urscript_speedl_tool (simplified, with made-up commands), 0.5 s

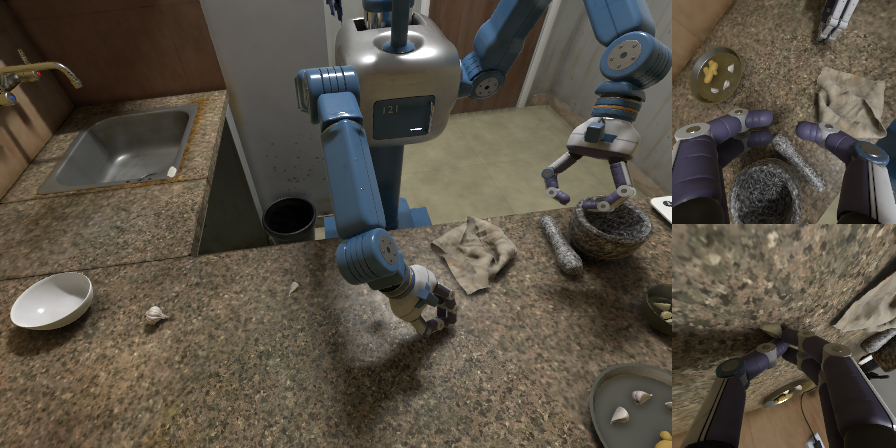R 156 597 308, 59 81 -1, 52 -37 77, 0, tips 0 -5 145, 12 5 146, -12 4 146. L 377 445 424, -28 81 -52, -64 24 73, 22, tips 0 20 129, 12 -19 131, -12 -19 131. Camera 618, -5 73 68, 100 7 0

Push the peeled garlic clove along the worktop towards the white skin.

right: speedl(in_tool([0.069, -0.044, -0.060, 0.02, 0.02, 0.00]), a=5)
right: rq_move(255)
right: set_thumb([0.000, 0.000, 0.000])
right: set_index([0.000, 0.000, 0.000])
right: set_middle([0.000, -0.002, -0.001])
left: speedl(in_tool([0.000, 0.000, 0.000, 0.00, 0.00, 0.00]), a=5)
left: rq_move(209)
left: set_thumb([0.000, 0.000, 0.000])
left: set_index([0.000, 0.000, 0.000])
left: set_middle([0.000, 0.000, 0.000])
